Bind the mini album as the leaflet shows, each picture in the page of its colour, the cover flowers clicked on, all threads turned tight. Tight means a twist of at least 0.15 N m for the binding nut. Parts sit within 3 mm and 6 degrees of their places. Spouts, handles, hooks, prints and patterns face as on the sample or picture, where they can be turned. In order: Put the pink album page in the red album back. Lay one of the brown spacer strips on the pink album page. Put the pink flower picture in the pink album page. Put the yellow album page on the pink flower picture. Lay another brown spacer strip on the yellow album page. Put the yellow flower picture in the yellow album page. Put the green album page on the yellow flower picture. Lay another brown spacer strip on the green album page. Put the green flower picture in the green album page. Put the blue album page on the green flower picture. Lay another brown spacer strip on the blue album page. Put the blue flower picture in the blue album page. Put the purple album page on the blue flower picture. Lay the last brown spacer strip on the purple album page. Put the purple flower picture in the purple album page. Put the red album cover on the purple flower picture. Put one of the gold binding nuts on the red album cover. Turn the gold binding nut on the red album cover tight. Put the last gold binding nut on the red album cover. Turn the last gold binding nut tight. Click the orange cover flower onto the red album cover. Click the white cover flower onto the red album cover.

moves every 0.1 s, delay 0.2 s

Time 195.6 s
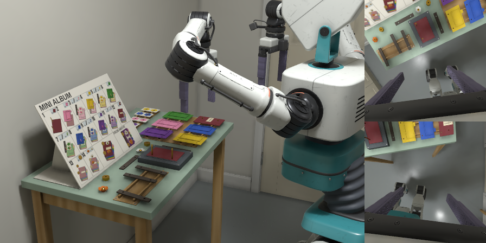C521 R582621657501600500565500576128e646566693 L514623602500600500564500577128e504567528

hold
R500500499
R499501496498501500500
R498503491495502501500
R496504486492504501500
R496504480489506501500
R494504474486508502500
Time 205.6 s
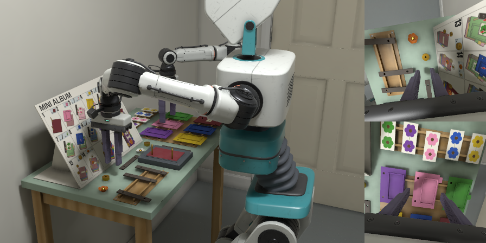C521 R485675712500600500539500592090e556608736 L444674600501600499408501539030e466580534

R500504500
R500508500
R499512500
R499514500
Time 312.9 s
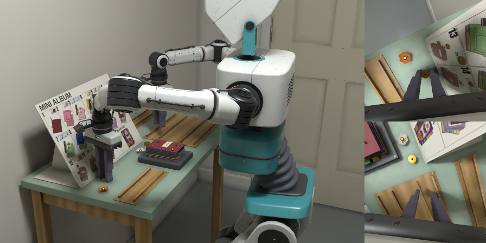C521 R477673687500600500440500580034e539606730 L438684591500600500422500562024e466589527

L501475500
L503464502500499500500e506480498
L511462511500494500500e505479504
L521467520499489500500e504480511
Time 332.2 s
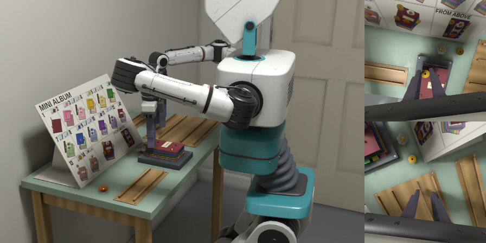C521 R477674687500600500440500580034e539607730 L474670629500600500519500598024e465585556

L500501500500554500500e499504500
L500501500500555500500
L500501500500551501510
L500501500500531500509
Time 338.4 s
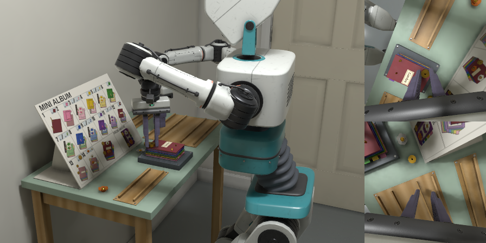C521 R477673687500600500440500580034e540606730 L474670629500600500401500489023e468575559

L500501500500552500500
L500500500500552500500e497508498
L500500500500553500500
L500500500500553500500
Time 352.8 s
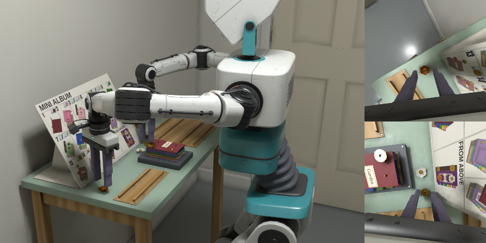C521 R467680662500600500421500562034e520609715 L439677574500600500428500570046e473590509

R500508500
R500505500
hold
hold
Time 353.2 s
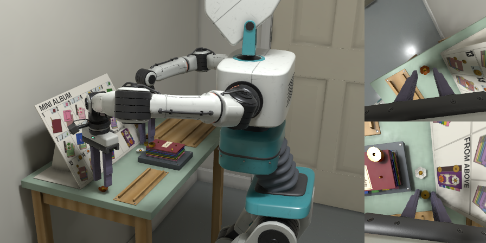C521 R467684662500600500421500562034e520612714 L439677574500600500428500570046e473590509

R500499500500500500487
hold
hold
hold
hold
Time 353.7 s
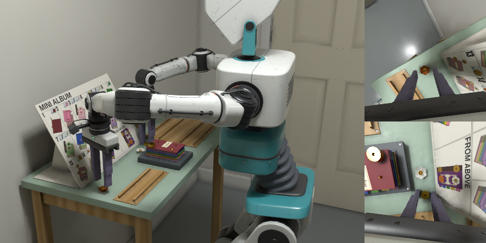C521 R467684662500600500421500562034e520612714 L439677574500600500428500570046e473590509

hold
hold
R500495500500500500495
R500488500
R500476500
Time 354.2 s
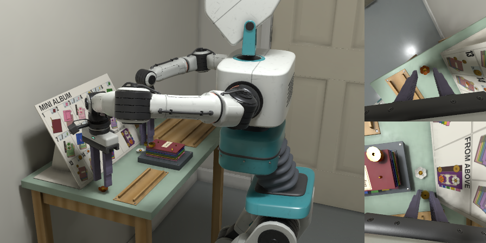C521 R467684662500600500421500562024e520612714 L439677574500600500428500570046e473590509

R502467498500499500500
R507463489500494500500
R512466478500489499500e494481493
R516478470500486499500
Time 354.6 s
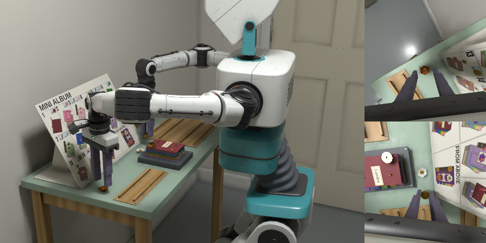C521 R467672661499600500420500560024e520608715 L439677574500600500428500570046e473590509

R519491466500484499500
R521499464500483500500
R521500463500482500500
R521500463500482500500
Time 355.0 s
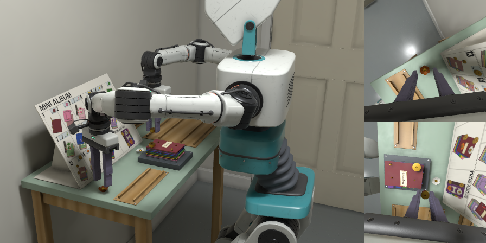C521 R475664647500600500409500541024e517602711 L439677574500600500428500570046e473589509

R520500464500483499500
R520500464499483499500
R520500464499483500500
R518501468500485500500
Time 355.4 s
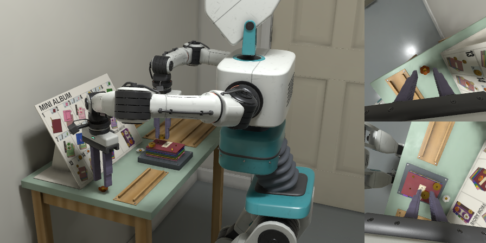C521 R485664631500600501401500514024e511602703 L439677574500600500428500570046e473589509

R515502473500487500500e490498480
R510505483499492500500e495499489
R505508492499496500500
hold
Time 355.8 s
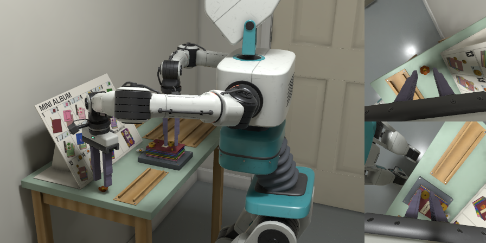C521 R492665618500600501400500493024e505602692 L439677574500600500428500570046e473589509

R500502500
hold
hold
hold
R500499502
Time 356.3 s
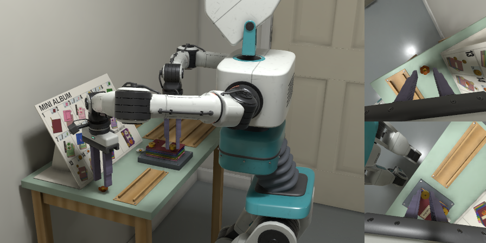C521 R493667617500600500400500491024e505603691 L439677574500600500428500570046e473590509

R499499505
R499500506
R499500506
R500500505
R500500505
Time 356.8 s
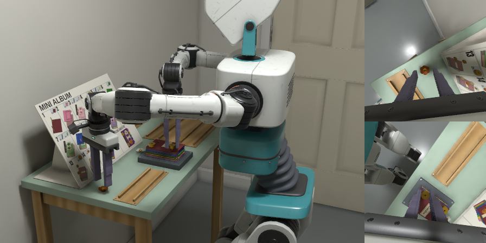C521 R493667619500600500400500491024e506603693 L439677574500600500428500570046e473590509

R499501504
hold
R500502501
R500503501
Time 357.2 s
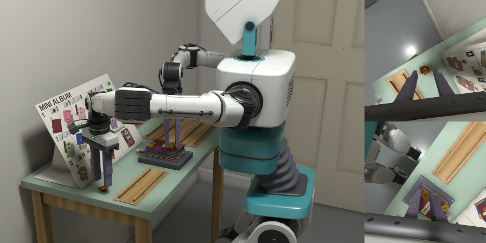C521 R492667621500600500400500491024e507603695 L439677574500600500428500570046e473590509

R500504500
R500504500
R500505500
R500500500
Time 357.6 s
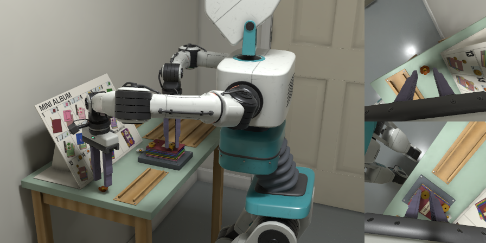C521 R492668621500600500400500491024e507604695 L439677574500600500428500570046e473590509

hold
hold
hold
hold
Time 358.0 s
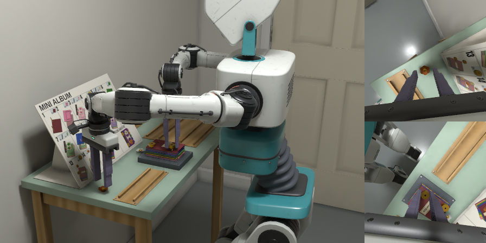C521 R492668621500600500400500491024e507604695 L439677574500600500428500570046e473590509

hold
R500498496
R501497493
R501498491
R501499491
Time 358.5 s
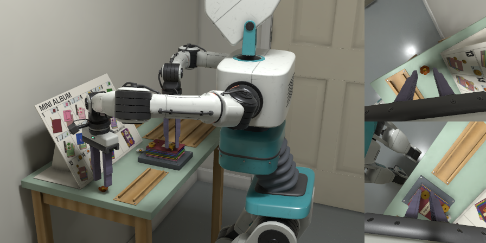C521 R492667620500600500400500491024e506604695 L439677574500600500428500570046e473590509

hold
R500500498
hold
R500500500
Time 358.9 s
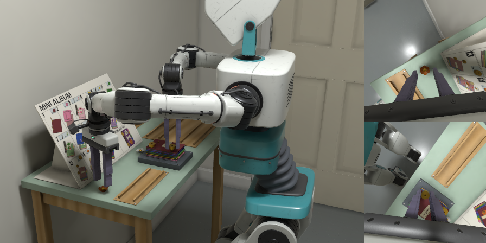C521 R493667617500600500400500491024e505603692 L439677574500600500428500570046e473590509

hold
R500500503
R500500505
R500500506
R500500505
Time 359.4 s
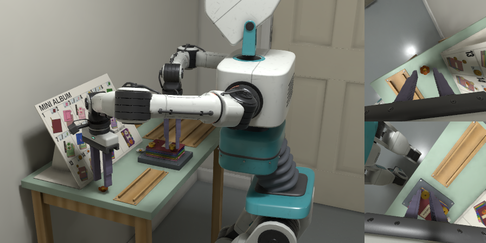C521 R493667618500600500400500491024e505603692 L439677574500600500428500570046e473590509

R500500505
R499500505
R499500504
R500501502
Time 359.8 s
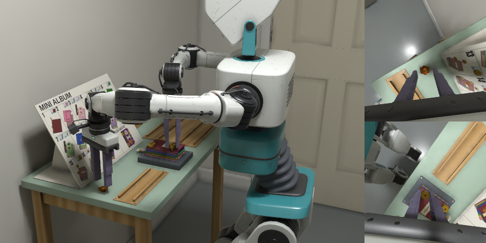C521 R493667620500600500400500491024e506604694 L439677574500600500428500570046e473590509

R501502501
R500503500
R500503500
R500504500
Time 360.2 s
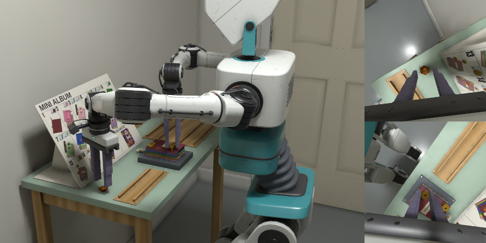C521 R493667621500600500400500491024e507604695 L439677574500600500428500570046e473590509

R500504500
R500504500
R500503500
hold
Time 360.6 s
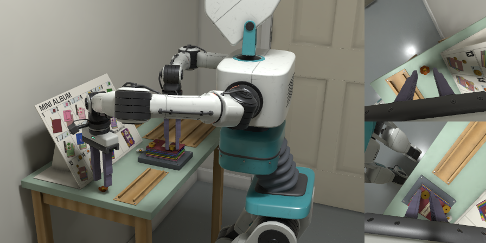C521 R493669621500600500400500491024e507605695 L439677574500600500428500570046e473590509

hold
R500501500500522500500
R500501500500544500500
R500501500500551500500
R500501500500552500500e500499501
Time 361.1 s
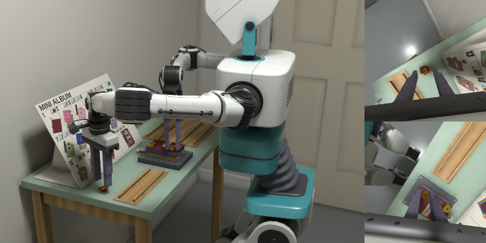C521 R493669621500600500400500504024e507605695 L439677574500600500428500570046e473590509

R500501500500552500500
R500501500500552500500
R500501500500552500500e499499501
R500501500499552500500
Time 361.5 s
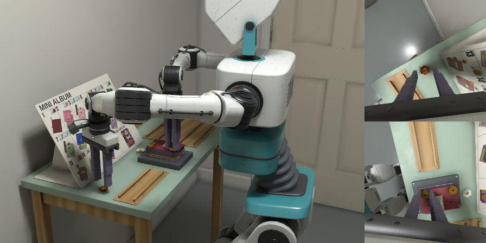C521 R493669621500600500432500573024e507605695 L439677574500600500428500570046e473590509

R500501500499552500500
R499501500500552500500
R499501500500552500500e499498500
R500501500500552500500
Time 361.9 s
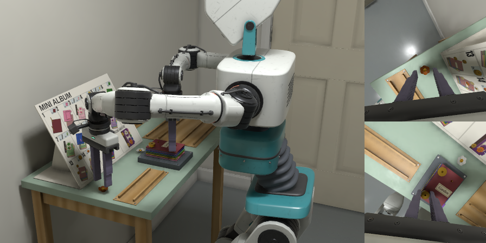C521 R493670621500600500504500600024e507605695 L439677574500600500428500570046e473589509

R500501500500552500500
R500501500500552501500
R500501500500551501500e501497501
R500501500499548500510
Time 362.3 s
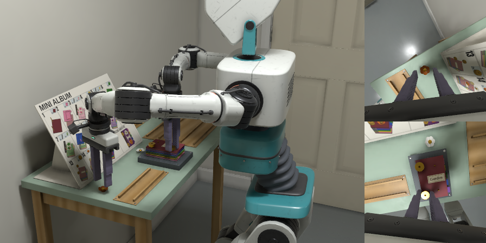C521 R493670621500600500575500567024e507605695 L439677574500600500428500570046e473589509

R500501500499530500509
R500501500500510500500
hold
hold
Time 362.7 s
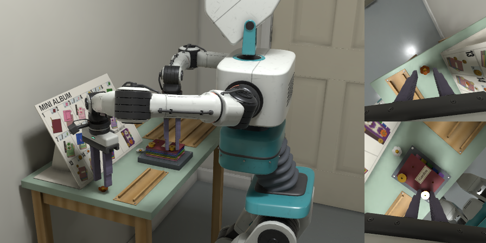C521 R493670621500600500600500508024e507604695 L439677574500600500428500570046e473589509

hold
R500500500500496500500
R500500500500477500500
R500500500500456500500
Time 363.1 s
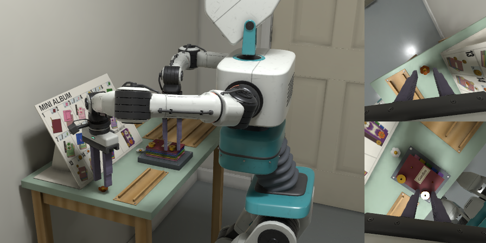C521 R493670621500600500600500507033e507604695 L439677574500600500428500570046e473589509

R500500500500447500500
R500500500500446500500
R500500500500446500500
R500499500500446500500e499498500
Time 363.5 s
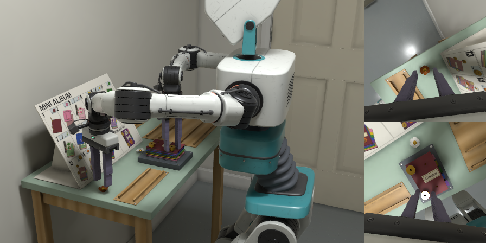C521 R493670621500600500581500559033e507605695 L439677574500600500428500570046e473589509

R500499500501445500500
R499500500501445500500
R499500500500446500500
R500500500500446500500
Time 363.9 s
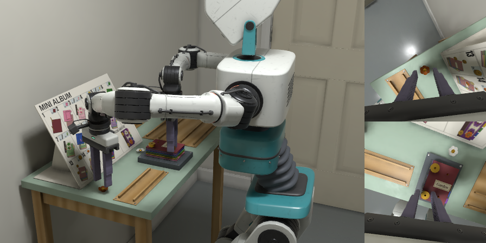C521 R493670621500600500511500599033e507605695 L439677574500600500428500570046e473589509

R501500500500446500500e499498500
R501500500501445500500
R500500501501445500500
R499500500500446500500
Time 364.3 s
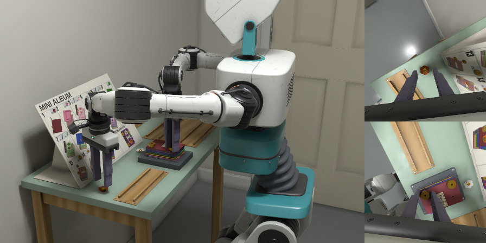C521 R493670621500600500434500575033e507605695 L439677574500600500428500570046e473590509

R499500500500446500500
R500500500500446500500
R501500500500446500500e500497500
R500500500500445500500
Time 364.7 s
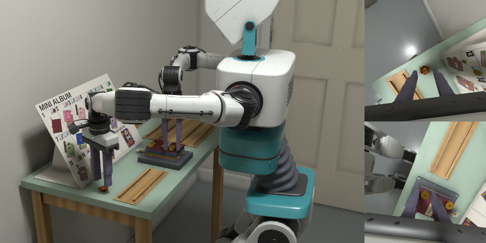C521 R492670621500600500400500502033e507606695 L439677574500600500428500570046e473590509

R500500500500445500500
R500500500500446500500
R500500500500446501500
R500500500500446501500
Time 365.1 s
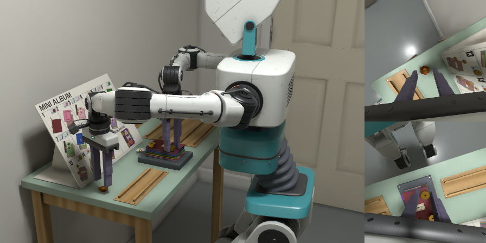C521 R493670621500600500432500427033e507605695 L439677574500600500428500570046e473589509

R500500500501446500500
R500501500501446500500e499496499
R500501500500445500500
R500500500500445500500
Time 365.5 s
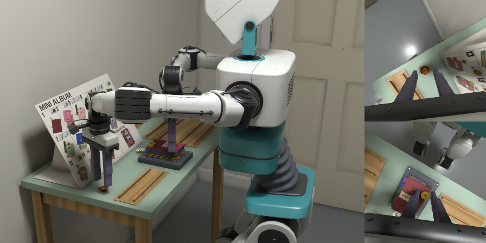C521 R493670621500600500508500400033e507606695 L439677574500600500428500570046e473589509

R500499500500446500500
R500499500500450500500
R500500500500469500500
R500501500500489500500
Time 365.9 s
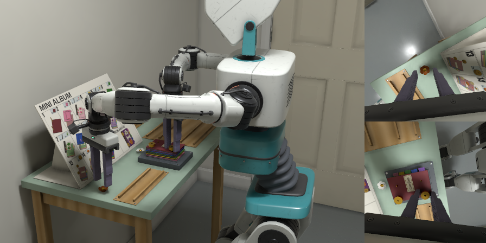C521 R493670621500600500579500439033e507606695 L439677574500600500428500570046e473590509

hold
R500500500501500500486
hold
hold
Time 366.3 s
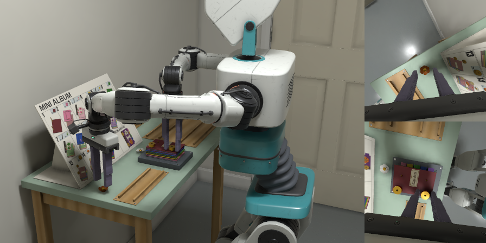C521 R493670621500600499593500464033e507606695 L439677574500600500428500570046e473590509

hold
hold
hold
R500500500499523500495
R500500500499547500500
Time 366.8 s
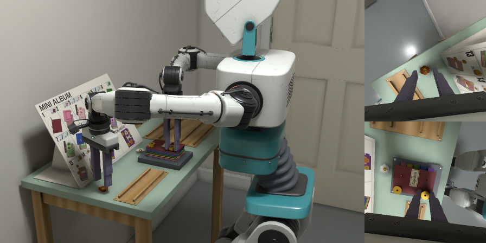C521 R493670621500600500593500464023e507606695 L439677574500600500428500570046e473590509

R500500500500554500500e499496500
R500500500500554500500
R500500500500554500500
R500500500499554500500
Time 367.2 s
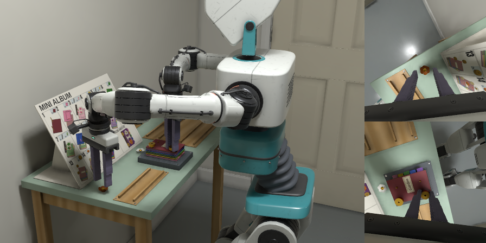C521 R493670621500600500560500420023e507605695 L439677574500600500428500570046e473590509

R500500500499555500500
R500500500500555500500
R500500500500554500500e500498501
R500500500499554500500
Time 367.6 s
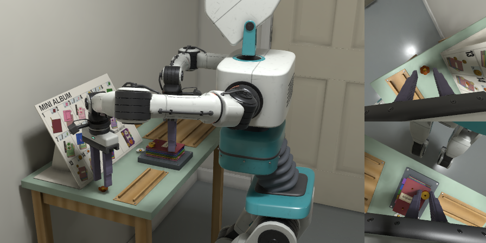C521 R493670621500600500481500402023e507606695 L439677574500600500428500570046e473590509

R500500500500555500500
R500500500500555500500
R500500500500554500500e500498501
R500500500500554501500
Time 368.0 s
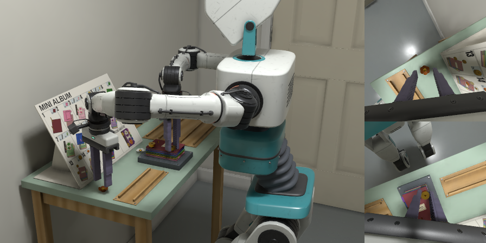C521 R493670621500600500414500448023e506606695 L439677574500600500428500570046e473590509

R500500500500554501500
R500500500499554500500
R500500500499555500500
R500500500500555500500e500497501
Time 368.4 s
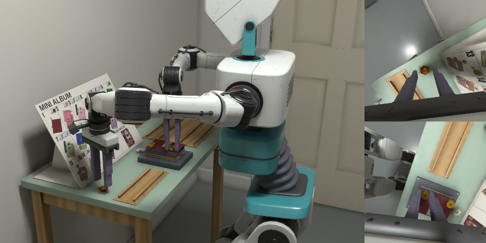C521 R493670621500600501404500528023e506605695 L439677574500600500428500570046e473590509

R500500500500554500500
R500500500500554500500
R500500500500555500500
R500500500500555500500
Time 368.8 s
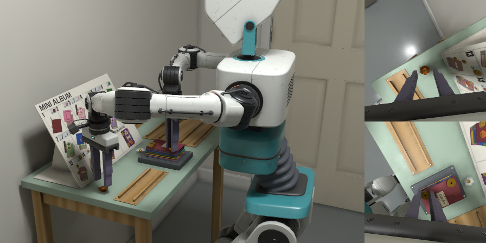C521 R493670621500600500456500590023e507605695 L439677574500600500428500570046e473589509

R500500500500554500500e499498501
R500500500500554501500
R500500500500555501500
R500500500499555500500
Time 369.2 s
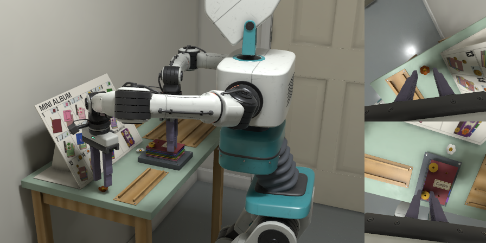C521 R493670621501600500537500593023e507605695 L439677574500600500428500570046e473590509

R500500500499554500500e500498501
R500500500500550500510
R500500500500531500500
R500500500500511500500
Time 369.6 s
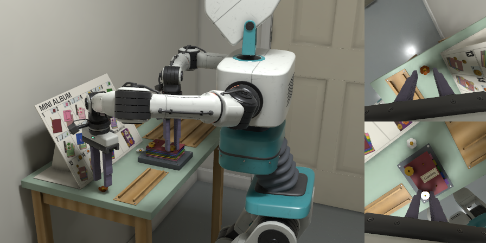C521 R493670621500600500594500534023e507605695 L439677574500600500428500570046e473589509

hold
R500500500500496501500
R500500500500477500500
R500500501500456500500
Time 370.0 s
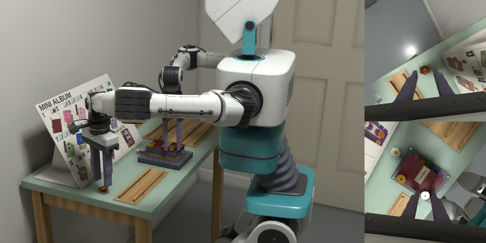C521 R493670621500600500600500507033e507605695 L439677574500600500428500570046e473589509

R500500500500447500500
R500500500500446500500
R500500500500446500500e499498499
R500500500501446500500
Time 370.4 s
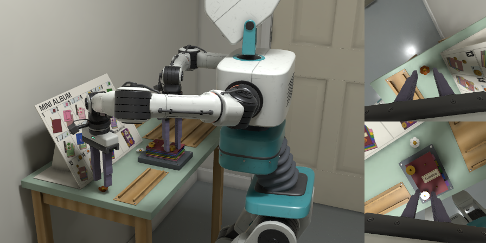C521 R493670621500600500581500559033e507605695 L439677574500600500428500570046e473589509

R500500500501445500500
R500500500500445500500
R500500500500446500500
R500500500501446500500
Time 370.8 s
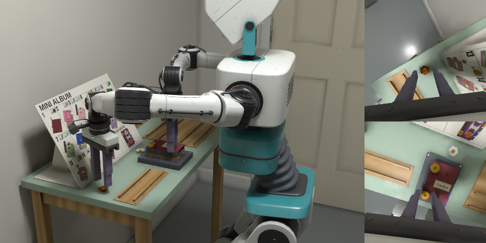C521 R493670621500600500511500599033e507605695 L439677574500600500428500570046e473589509

R500500500501446500500e499497499
R499500500500446500500
R499500500500445500500
R500500500501445500500
